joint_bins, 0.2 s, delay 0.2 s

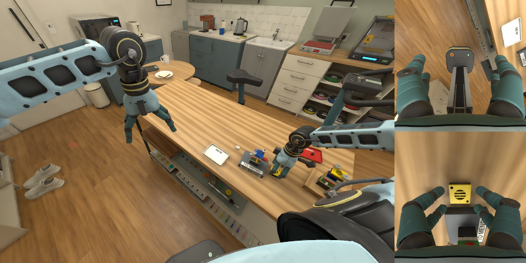R joints 11 111 -53 115 -86 45 66, 293 -489 37, 0 0 -100, -57 82 0, 51, tips 19 -34 131, 19 34 131, -19 34 131, -19 -34 131. L joints 110 14 -90 82 -71 97 -20, 457 -1 312, 0 0 -100, 0 -100 0, 112, tips 19 66 131, 19 -66 131, -19 -66 131, -19 66 131. Torso joints 705. Base. Camera 129 -31 607, 66 -25 -71, -35 -94 0

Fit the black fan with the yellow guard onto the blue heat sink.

125 121 125 122 125 124 128 118 128 128 128 128 128 128 128 128 128 128 128 128 128 128 128 128 128 128 128 255 128 128 128 128 128 128 128 128 128 128 128 128 128 128 128 128
